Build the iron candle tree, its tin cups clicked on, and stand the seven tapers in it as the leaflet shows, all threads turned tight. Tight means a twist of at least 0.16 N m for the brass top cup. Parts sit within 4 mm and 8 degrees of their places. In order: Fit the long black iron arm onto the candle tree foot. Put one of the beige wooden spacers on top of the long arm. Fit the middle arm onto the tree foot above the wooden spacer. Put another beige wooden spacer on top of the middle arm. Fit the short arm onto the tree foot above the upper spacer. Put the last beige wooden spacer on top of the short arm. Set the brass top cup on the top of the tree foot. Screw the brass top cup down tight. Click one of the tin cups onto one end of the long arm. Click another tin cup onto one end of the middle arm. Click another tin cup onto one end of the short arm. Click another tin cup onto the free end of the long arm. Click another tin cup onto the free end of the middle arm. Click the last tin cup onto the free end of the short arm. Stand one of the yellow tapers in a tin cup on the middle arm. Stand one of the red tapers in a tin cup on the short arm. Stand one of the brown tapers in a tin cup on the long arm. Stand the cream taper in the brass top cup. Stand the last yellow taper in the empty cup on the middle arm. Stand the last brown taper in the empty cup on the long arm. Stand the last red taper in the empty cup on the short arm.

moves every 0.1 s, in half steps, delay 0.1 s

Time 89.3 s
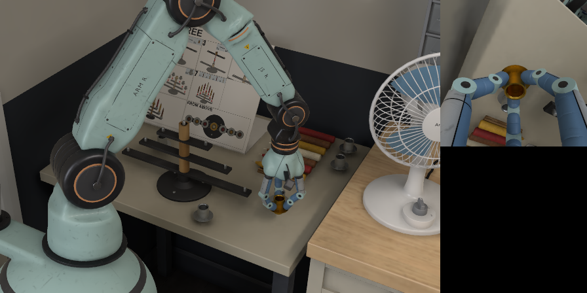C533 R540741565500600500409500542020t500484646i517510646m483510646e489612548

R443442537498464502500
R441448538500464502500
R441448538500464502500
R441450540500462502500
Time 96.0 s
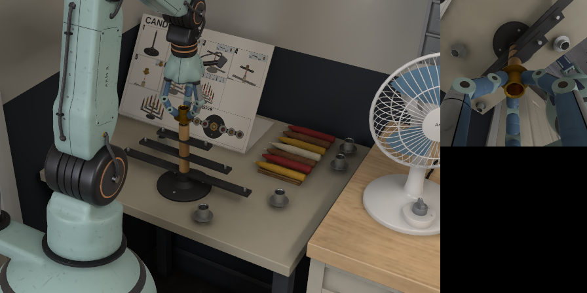C533 R485705602500600500478500402023t500482647i517510646m481509647e453596535

Rt500489500i509505500m493506500
Ri507503500m493506500
Rt500494500m497503500
Rt500498500m500501500
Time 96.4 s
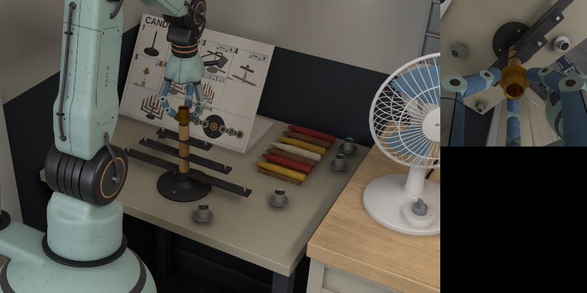C533 R485705602500600500478500402041t500472647i524514646m474514647e453596535

hold
R500500500500492500500
R500500500500456500500
R500500500500418498500
R498500498500400498500
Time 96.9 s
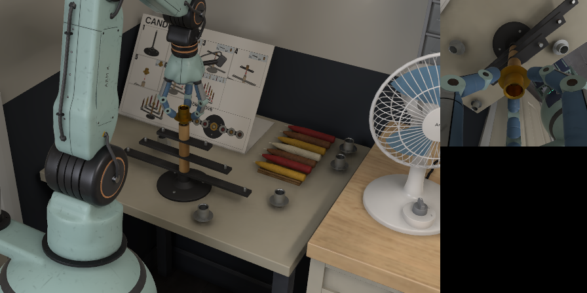C533 R485705602500600500492500400041t500472647i525514646m475515647e453596535

R498500498500396500500
R500500498500396500500
R500500498500398500500
R500500500500398500500
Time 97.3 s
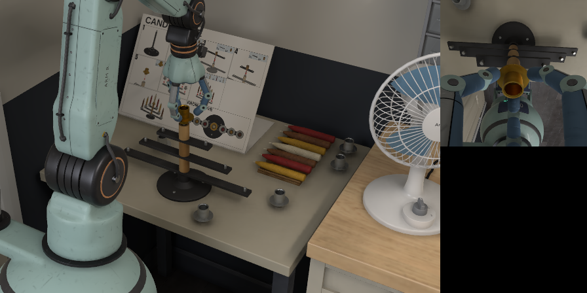C533 R485705601500600500564500423041t500472647i525514646m475515647e452596535

R500500500500396498500
R500500500500396498500
R500500500500396500500
R500500500500396500500
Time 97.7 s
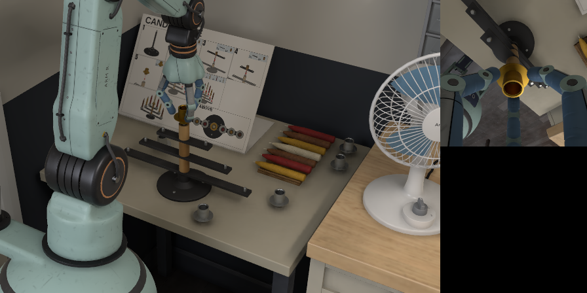C533 R485705601500600500600500491041t500472647i525514646m475515647e452596535

R500500500500398500500
R500500500500398498500
R500500500500396498500
R500500500498394500500
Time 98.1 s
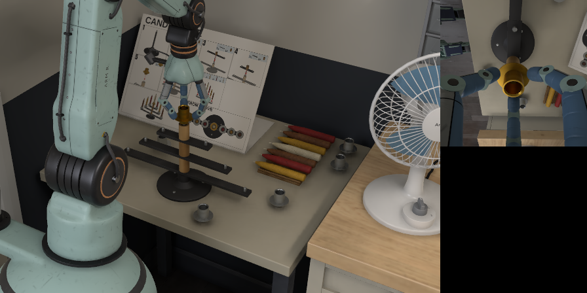C533 R485705601500600500578500563041t500472647i525514646m475515647e452596534

R500500500498396500500
R500500500500396498500
R500500500500396498500
R500500500500396500500
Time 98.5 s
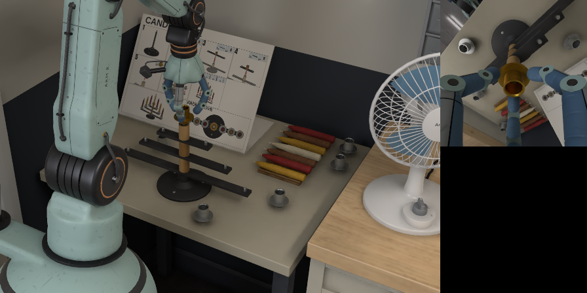C533 R485705601500600500509500600041t500472647i525514646m475515647e452596535

R500500500500394500500
R500500500500396498500
R500500500500396498500
R500500500500396500500
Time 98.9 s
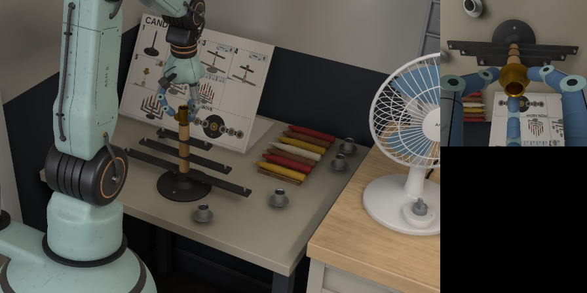C533 R485705601500600500436500577041t500472647i525514646m475515647e452596535

R500500500500396500500
R500500500500394498500
R500500500500402498500
R500500500500442500500
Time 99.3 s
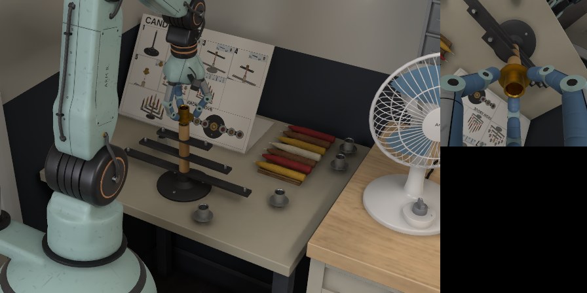C533 R485705601500600500402500519041t500472647i525514646m475515647e452596535

R500500500500480500500
hold
Rt500505500i496498500m504497500
hold
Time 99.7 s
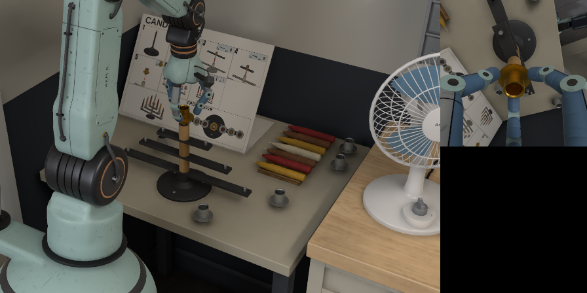C533 R485705601500600500402500482041t500472647i525514646m475515647e452596535

Rt500505500m504497500
Rt500505500i496498500m505498500
Rt500505500i496498500m505498500
Rt500505500m505498500
